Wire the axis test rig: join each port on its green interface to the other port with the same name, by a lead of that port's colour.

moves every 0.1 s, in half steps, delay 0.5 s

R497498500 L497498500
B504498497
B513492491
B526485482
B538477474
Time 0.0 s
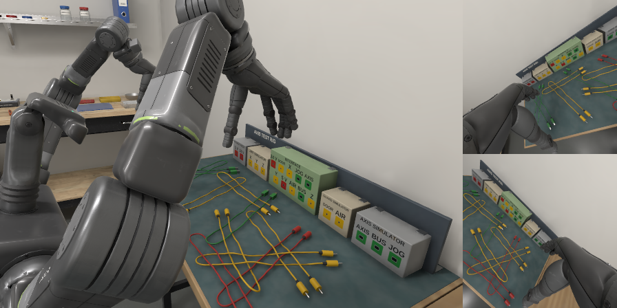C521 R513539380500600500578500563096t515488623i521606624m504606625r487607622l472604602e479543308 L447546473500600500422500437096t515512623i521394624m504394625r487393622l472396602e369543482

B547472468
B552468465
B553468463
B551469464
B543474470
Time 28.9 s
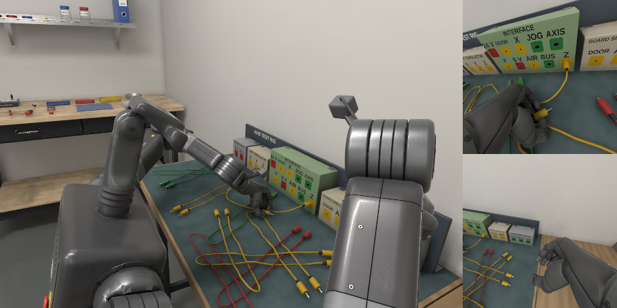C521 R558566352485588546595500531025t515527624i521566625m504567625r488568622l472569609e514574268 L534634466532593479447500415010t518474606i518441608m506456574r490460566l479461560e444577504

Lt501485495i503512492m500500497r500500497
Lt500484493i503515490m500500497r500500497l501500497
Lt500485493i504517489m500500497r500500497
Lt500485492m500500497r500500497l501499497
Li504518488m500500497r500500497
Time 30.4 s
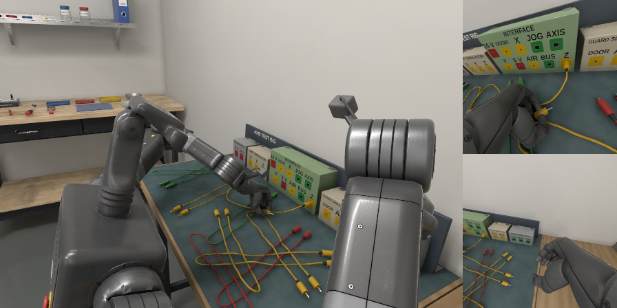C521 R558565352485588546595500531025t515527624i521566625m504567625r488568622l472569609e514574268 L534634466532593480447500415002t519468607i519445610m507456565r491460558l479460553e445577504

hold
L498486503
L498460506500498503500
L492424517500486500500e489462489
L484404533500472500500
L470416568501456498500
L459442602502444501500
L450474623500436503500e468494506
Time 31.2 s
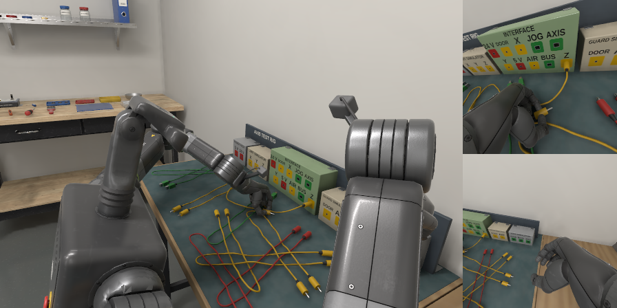C521 R558566353485588546595500531025t515527624i521566625m504567625r488568622l472569609e514574268 L534633466531593480447499415003t519468607i519445610m507455562r490458556l478458551e444577504

L451492629499432502500e472498506
L451504629500428500500e480504507
L453512630502428501500e490510507
L459524625502434501500e498520509
L470534621502442501500e511520506
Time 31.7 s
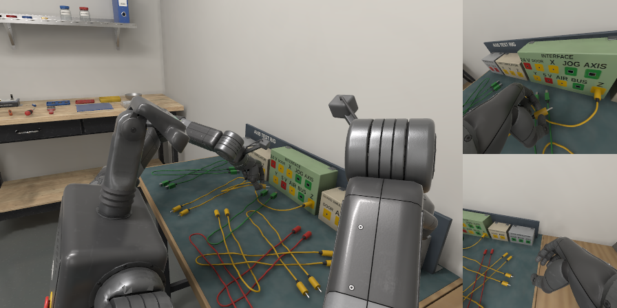C521 R558565352485588546595500531025t515527624i521566625m504567625r488568622l472569609e514574269 L529615481536593491476500403003t519468607i519445610m507455562r490458556l478458551e439570503

L500542598502456501500
L528540575502468501500
L543532546
L539522528501494498500
L523510513
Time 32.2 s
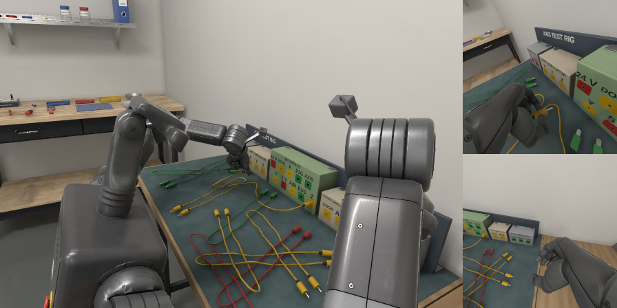C521 R558565353485588546595500531025t515527624i521566625m504567625r488568622l472569609e514574268 L518618513535593511533499405003t519468607i519445610m507455562r490458556l478458551e434571505

hold
hold
hold
hold
hold
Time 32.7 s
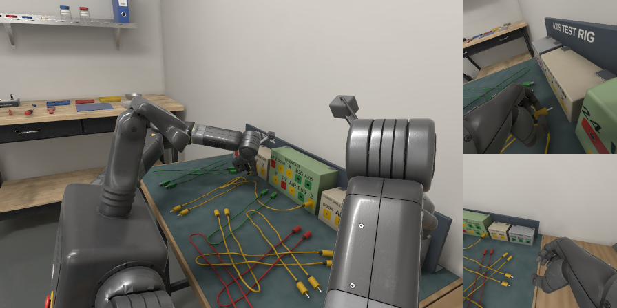C521 R558566353485588546595500531025t515527624i521566625m504567625r488568622l472569609e514574268 L525626528531593518550500413003t519468607i519445610m507455562r490458556l478458551e443576504

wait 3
L510498507497500508500
L520500513495500514500
L523500513
L517498508498500503500
L511496506
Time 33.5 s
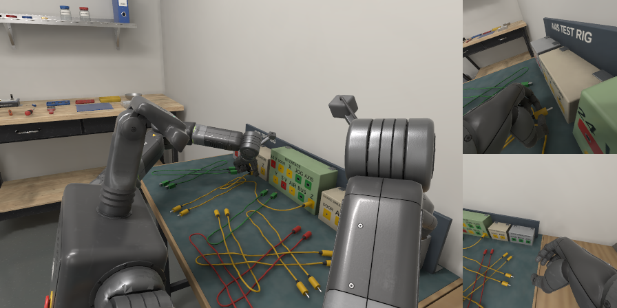C521 R558565353485588546595500531025t515527624i521566625m504567625r488568622l472569609e514574268 L525626528531593518550500413003t519468607i519445610m507455562r490458556l478458551e444576504

L508496506
L508498506e512498494
Le509494495
L506500502
hold
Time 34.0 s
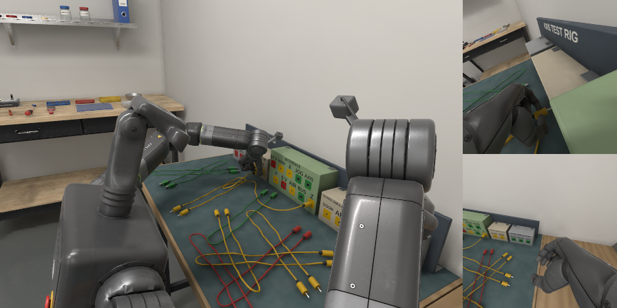C521 R558566353485588546595500531025t515527624i521566625m504567625r488568622l472569609e514574268 L529627530526596515550500413003t518468607i519445610m507455562r490458556l478458551e450576501

L506500502500500500500
hold
hold
hold
L497500498
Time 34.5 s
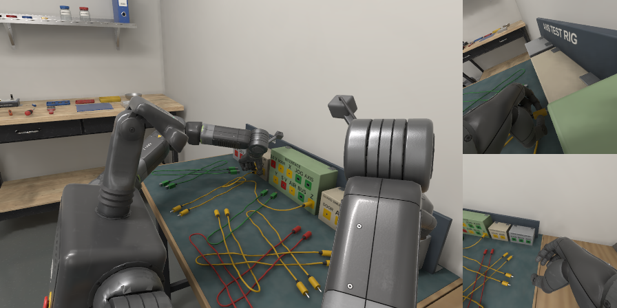C521 R558565353485588546595500531025t515527624i521566625m504567625r488568622l472569609e514574269 L530626531526595515550500413002t516467607i519445610m507455562r490458556l478458551e451576501

L490500493
L483500489t504485491r500499500
L479496489
L480494493
hold
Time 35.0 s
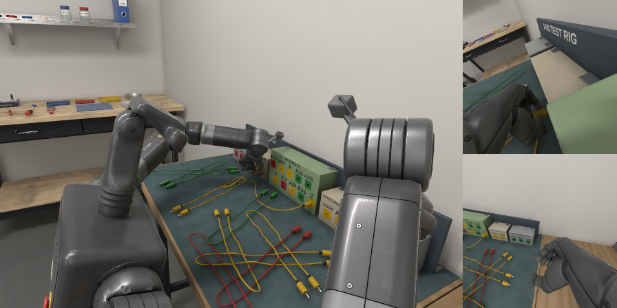C521 R558565353485588546595500531025t515527624i521566625m504567625r488568622l472569609e514574269 L530626531525596515550501413002t516467607i519445610m507455562r490458556l478458551e452576500

hold
hold
hold
hold
hold
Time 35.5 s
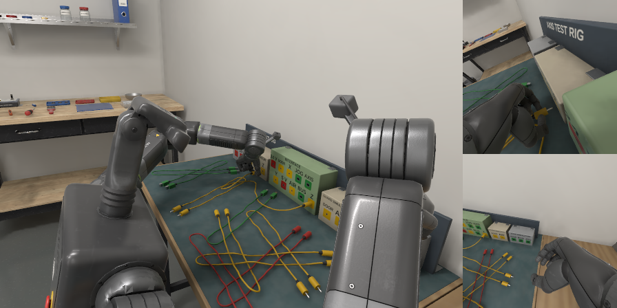C521 R558565353485588546595500531025t515527624i521566625m504567625r488568622l472569609e514574268 L527626529526595515550500413003t519468607i519445610m507455562r490457556l478458551e448575502

L503496502
L509492505501500498500
L512494504
L511496506
L510498507
L510496507
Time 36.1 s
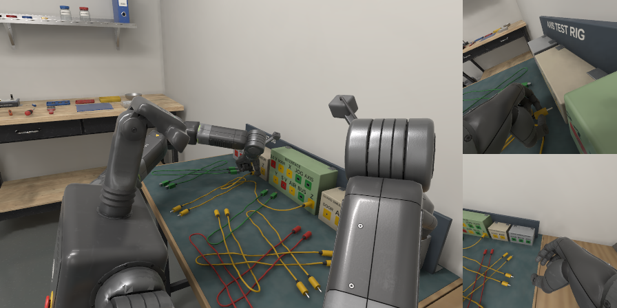C521 R558565353485588546595500531025t515527624i521566625m504567625r488568622l472569609e514574268 L527627529526595515550500413003t519468607i519445610m507455562r490457556l478458551e448575502

L508498503
L503498502
L502498501500500497500
hold
hold
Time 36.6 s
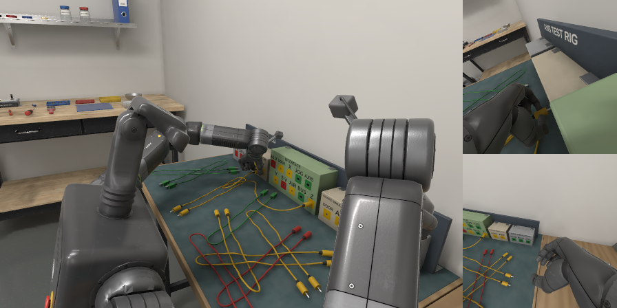C521 R558565353485588546595500531025t515527624i521566625m504567625r488568622l472569609e514574269 L530626530526595516550501413003t519468607i519445610m507455562r490457556l478458551e450576501

hold
hold
L503498502500498500500t503478485i506525481m500500501
L509498505500496500500t504476483i507527478
L512498504t504475483
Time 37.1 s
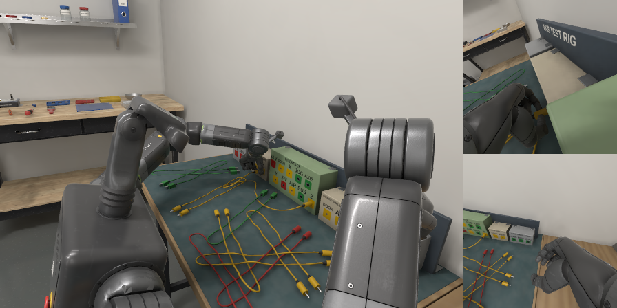C521 R558565353485588546595500531025t515527624i521566625m504567625r488568622l472569609e514574269 L530626531527595515550500413003t518468607i519445610m507455562r490457556l478458551e451576501

L514498505
L514498505m500500499
L518498506
L521498506
L522498504
L519498505t505477483i507528476
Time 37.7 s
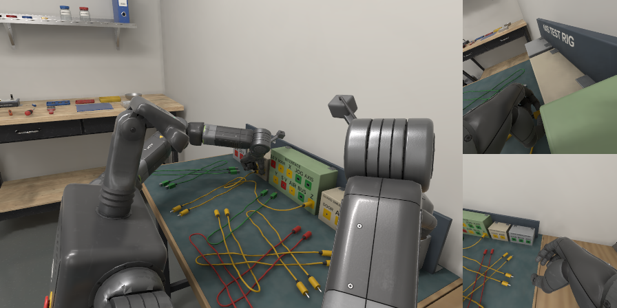C521 R558565353485588546595500531025t515527624i521566625m504567625r488568622l472569609e514574269 L531626531526595516552500414002t517467607i518444610m507455563r490457556l478458551e453576500

hold
hold
hold
hold
hold
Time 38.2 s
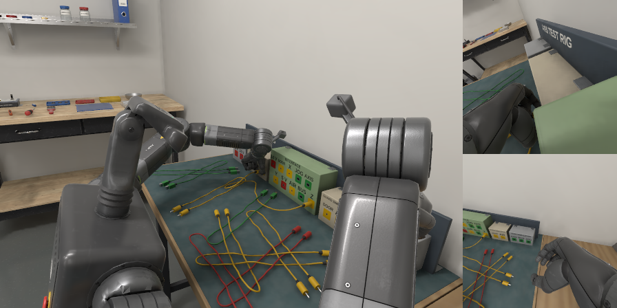C521 R557565353485588546595500531025t515527624i521566625m504567625r488568622l472569609e514574269 L532626532526595516552500415002t515466607i518444610m507455562r490457556l478458551e455577499

L516498502
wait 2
L506498502
L496496502t505483489i505524484
L494496501t502494497i502509496
Lt499500499i500499500
L498496499t499501499
Lt499502499i499499499
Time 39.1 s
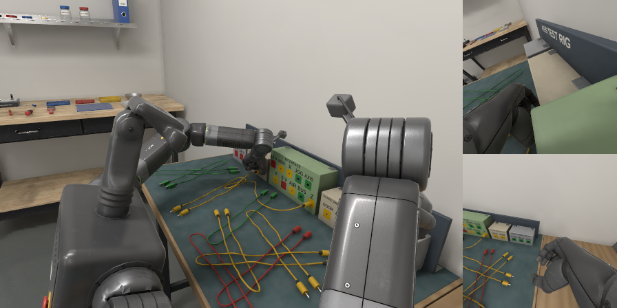C521 R558565353486588546595500531025t515527624i521566625m504567625r488568622l472569609e514574269 L533626532526595516552500415001t514465606i518443610m507455562r490457556l478458551e455577499

Lt500503500i500499499
L494496498t500506501i499494499m500500502r500501501l500501501
L489484494t502506501i499492498m500501506r500500503e496488499
L482472491t503502500i500497498m500502507r500501504l501502505e490478497
L467462484t503502500i500497499m500501507r500503505l500501504e472476504
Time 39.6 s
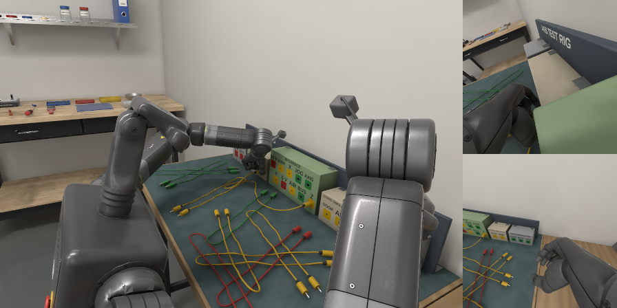C521 R558566353485588546595500531025t515527624i521566625m504567625r488568622l472569609e514574268 L533626532527595516552500414004t514467606i518441611m507455562r490457556l478458551e454577500

L453464476t502500499m500500506r500502506l501501506
L448468475
L456474479r500499503l501501503
L471486485r500500502
Lm499500501l500500501
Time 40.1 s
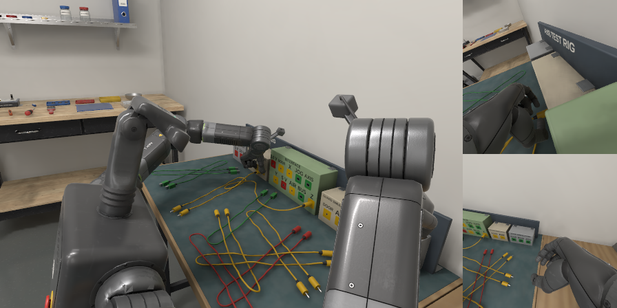C521 R558565353485588546595500531025t515527624i521566625m504567625r488568622l472569609e514574268 L531623531527595516552500414013t515473607i517434608m507457568r490457559l478460553e452574500

hold
hold
hold
hold
hold
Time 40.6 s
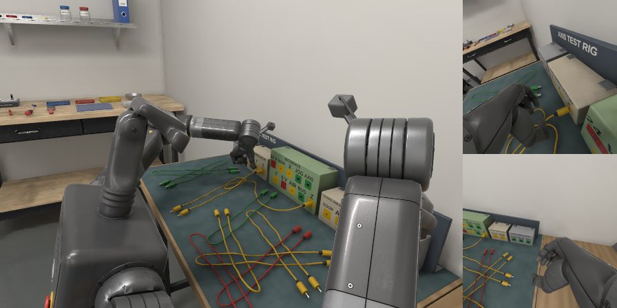C521 R558565353485588546595500531025t515527624i521566625m504567625r488568622l472569609e514574269 L521617526527595516552500414014t517473606i517432608m507457573r490459565l479461559e443571502

L515508509502500497500t500499500i500502499
L534520518504502495500t501496499i501505498m500500498r500500499l500500499
L547534524505502494500t500499500i500502499m501500500r499500500l501500500
L546540523505502494500t500496499i500504499m500500499r500500499l500500499
L532540517503502492500t500501501i499499501m500500501r500500501l500500501e525516497
L515532509
L504516505501500498500i500498501
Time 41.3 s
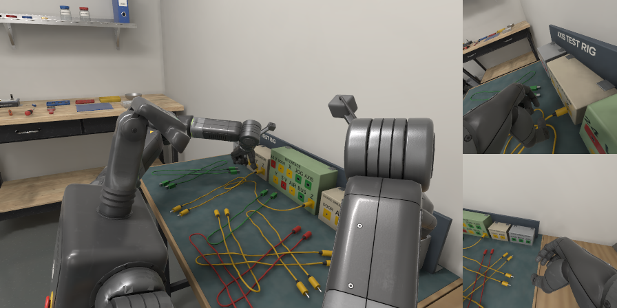C521 R558565353485588546595500531025t515527624i521566625m504567625r488568622l472569609e514574269 L523618527528595517552500414013t517473606i517433608m506457574r490460566l479461559e443571502

L499508502i500499500
hold
Lt500497500i500503500
Lt500495500i500505500
hold
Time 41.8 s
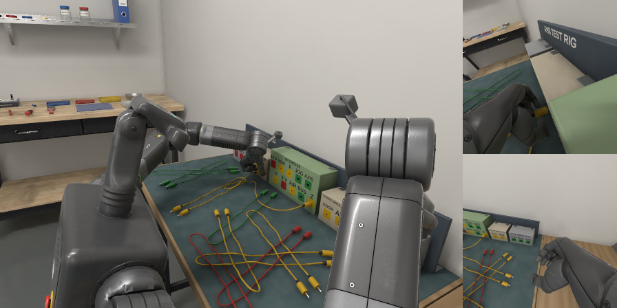C521 R558565353485588546595500531025t515527624i521566625m504567625r488568622l472569609e514574268 L532627531532593518550500413010t517471606i517435608m506457574r490460566l479461560e450576501

Li501505500
Lt500502500i501505500
Lt500504500i500503500
Lt501494497i501507496m500500499r500500498l500500499
Lt502485492i503513491m500500497r500500497l501500497
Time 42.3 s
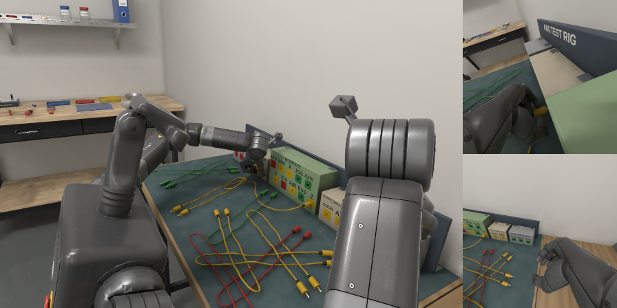C521 R558566353485588546595500531025t515527624i521566625m504567625r488568622l472569609e514574268 L532628531531593519550501414007t517469606i518437608m506457574r490460566l479461560e451576501

Lt503479489i504518487m500500497
Lt502482490m500500497r500500497l501499497
Lt502481490i501519488m500500497r500500497l501500497
L498496499m500500497r500500497l500500498
Lm500500497r500500497l500500498
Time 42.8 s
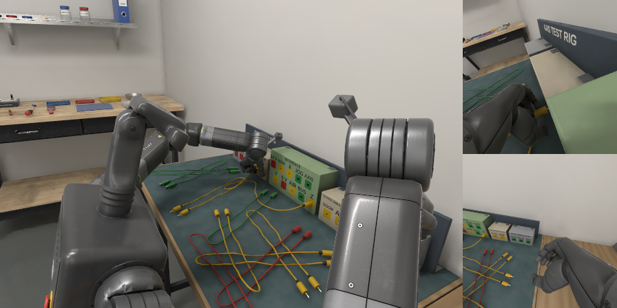C521 R558565353485588546595500531025t515527624i521566625m504567625r488568622l472569609e514574268 L531628531531593519550500414003t518467606i519442607m506457573r490460565l478461559e451576501

Lm500500497r500500497l500500498
L500496500t503479487i504522485m500500497l500499498
L506496502500498500500t503478486i504522484m500500497r500499498l500499498
L510496503500496500500t504478486m500499498
L513496503r500499498l500499499
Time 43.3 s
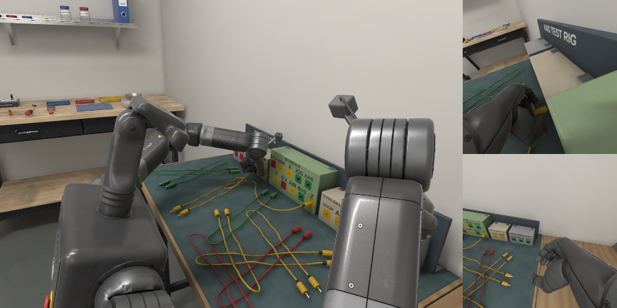C521 R558565353485588546595500531025t515527624i521566625m504567625r488568622l472569609e514574268 L532627531531593519550501414000t517465605i519442607m506457568r490460561l479461555e451576501

L516496505
L518496506i505523484m500499499r499499499l500499499
L521496506
hold
L513496503r500498499
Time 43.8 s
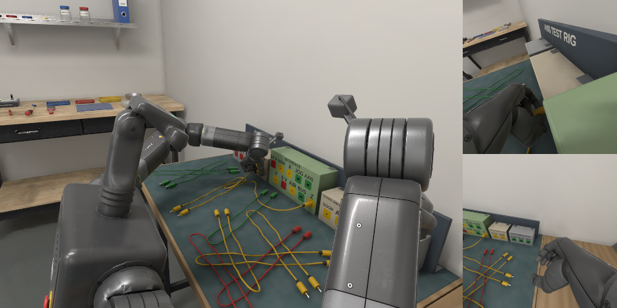C521 R558565353485588546595500531025t515527624i521566625m504567625r488568622l472569609e514574268 L532627531530593519552501415000t516464605i518442607m506456564r490459557l478459552e452576501

hold
hold
hold
hold
hold
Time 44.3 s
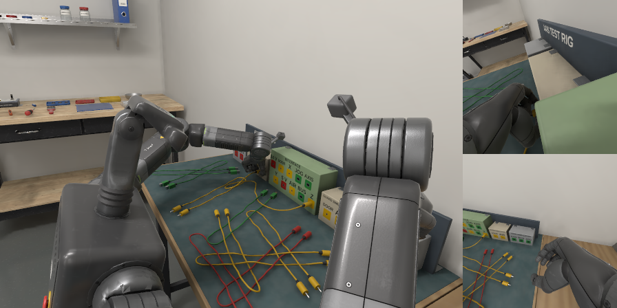C521 R558565353485588546595500531025t515527624i521566625m504567625r488568622l472569609e514574269 L533627532530593519553501415001t515464605i518442608m506455563r490458556l478458551e454577500

L504496501
L498494503t504483490i504518488
L496494502t501494497i501507497
Lt499500500i500500501
Lt500501500i500499500
L497496500t500502500i500499499
Lt500503501i500499499
L496496499t501505501i500496499m500501502r500501501l500501501
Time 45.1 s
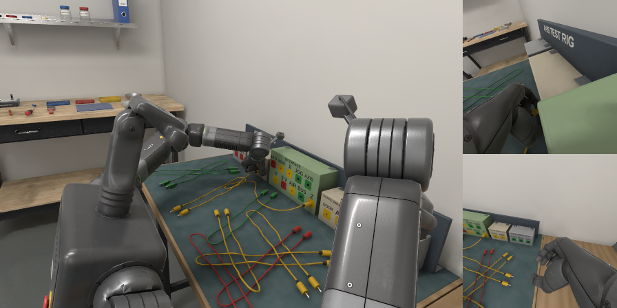C521 R558565353485588546595500531025t515527624i521566625m504567625r488568622l472569609e514574268 L533627532531593519552500415001t515465605i518442608m506455563r490457555l478458551e453577500

L491484495t502505501m500501506r500501502
L482472491t503503500m500502507r500502506l501502505
L465462483t502503499i500497500m500501507r500501504l501501503
L453462476i499498500m500500505r500501506l500501503
L450468474t500501500m500499504r500501505l500501504e457482510
L457478477e468484506
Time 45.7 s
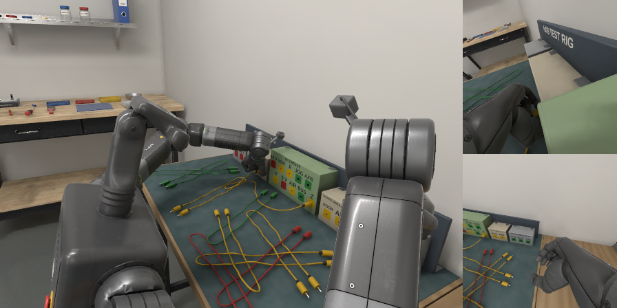C521 R558566353485588546595500531025t515527624i521566625m504567625r488568622l472569609e514574268 L533627532531593519552501415006t514468606i518439608m506455563r490457556l478458551e452577501

L473488486l501500503
Lr500500501
L497496500
hold
hold
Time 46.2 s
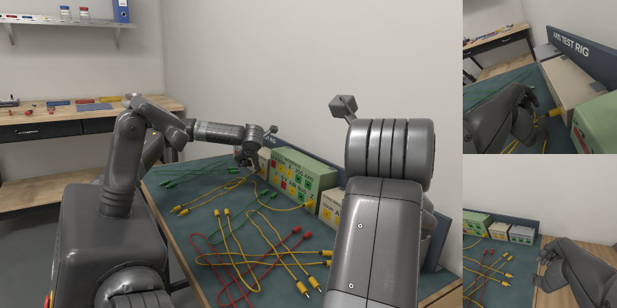C521 R558565353485588546595500531025t515527624i521566625m504567625r488568622l472569609e514574268 L526620528531593519552501415013t517473606i517433608m506457572r490459562l478461555e444573503

hold
hold
L480486490
L461468475
L439440458500510497500
